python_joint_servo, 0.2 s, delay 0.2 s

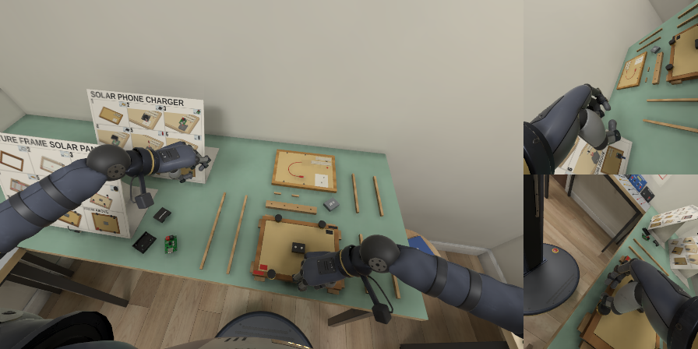R joints 25 55 -69 124 66 -51 -41, 271 -111 35, 0 0 -100, -11 99 0, 18, tips 20 34 123, 24 67 125, 6 67 125, -10 41 65, -22 39 58. L joints 16 64 -27 120 68 -41 -19, 493 232 190, 33 -9 -94, -57 78 -27, 10, tips 18 -29 106, 18 -65 107, 7 -43 74, -10 -40 66, -21 -39 59. Torso joints 793. Base. Camera 124 8 678, 62 6 -78, 10 -99 0
right.servo_j([0.435, 0.965, -1.198, 2.171, 1.147, -0.884, -0.707])
right.gripper.move(0.018)
right.move_thumb(0.020, 0.034, 0.123)
right.move_index(0.024, 0.067, 0.125)
right.move_middle(0.006, 0.067, 0.125)
right.move_ring(-0.010, 0.041, 0.065)
right.move_little(-0.022, 0.039, 0.058)
left.servo_j([0.276, 1.119, -0.469, 2.097, 1.179, -0.712, -0.334])
left.gripper.move(0.010)
left.move_thumb(0.018, -0.029, 0.106)
left.move_index(0.018, -0.065, 0.107)
left.move_middle(0.007, -0.043, 0.074)
left.move_ring(-0.010, -0.040, 0.066)
left.move_little(-0.021, -0.039, 0.059)
torso.move(0.793)
base.move(0.000, 0.000, 0.000)

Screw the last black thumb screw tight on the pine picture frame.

right.servo_j([0.457, 0.981, -1.184, 2.138, 1.212, -0.882, -0.771])
right.gripper.move(0.024)
right.move_thumb(0.010, 0.027, 0.124)
right.move_index(0.024, 0.067, 0.126)
right.move_middle(0.006, 0.067, 0.126)
right.move_ring(-0.010, 0.041, 0.064)
left.servo_j([0.276, 1.119, -0.469, 2.099, 1.175, -0.713, -0.330])
left.move_thumb(0.018, -0.028, 0.106)
left.move_middle(0.007, -0.044, 0.073)
left.move_ring(-0.010, -0.040, 0.065)
